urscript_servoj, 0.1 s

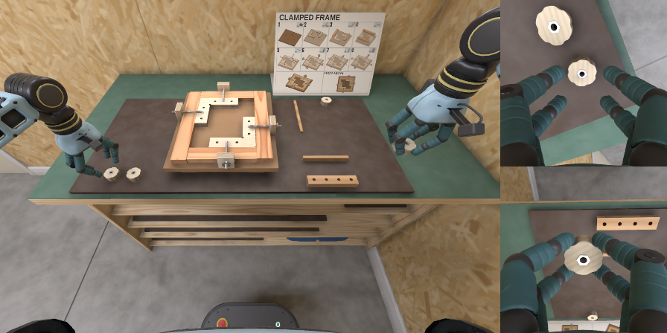R joints 78 68 -58 104 90 -110 -55, 449 -344 197, 0 0 -100, 0 100 0, 16, tips 19 -16 130, 19 16 131, -19 16 130, -19 -17 131. L joints 68 68 -66 88 82 -93 -12, 490 413 77, 0 0 -100, -87 50 0, 38, tips 19 27 131, 19 -27 131, -19 -27 131, -19 27 131. Torso joints 685. Base. Head 0 52. Camera 129 0 528, 61 0 -79, 0 -100 0
servoj([1.3538, 1.1904, -1.0146, 1.8138, 1.5740, -1.9269, -0.9651]) # right
rq_move(218) # right
set_thumb([0.019, -0.016, 0.130]) # right
set_index([0.019, 0.016, 0.131]) # right
set_middle([-0.019, 0.016, 0.130]) # right
set_ring([-0.019, -0.017, 0.131]) # right
servoj([1.1908, 1.1944, -1.1598, 1.5403, 1.4351, -1.6183, -0.2064]) # left
rq_move(168) # left
set_thumb([0.019, 0.027, 0.131]) # left
set_index([0.019, -0.027, 0.131]) # left
set_middle([-0.019, -0.027, 0.131]) # left
set_ring([-0.019, 0.027, 0.131]) # left
set_torso([0.685])
set_base([0.000, 0.000, 0.0000])
set_head([-0.0007, 0.9071])

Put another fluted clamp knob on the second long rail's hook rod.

servoj([1.3527, 1.1906, -1.0151, 1.8140, 1.5733, -1.9256, -0.9653]) # right
rq_move(252) # right
set_thumb([0.018, -0.009, 0.128]) # right
set_index([0.020, 0.002, 0.125]) # right
set_middle([-0.018, 0.002, 0.125]) # right
set_ring([-0.018, -0.001, 0.124]) # right
servoj([1.1659, 1.1844, -1.2010, 1.5260, 1.4173, -1.5569, -0.2145]) # left
rq_move(167) # left
set_thumb([0.019, 0.027, 0.132]) # left
set_ring([-0.019, 0.027, 0.132]) # left
set_base([0.000, 0.000, -0.0001])
set_head([0.0008, 0.9078])
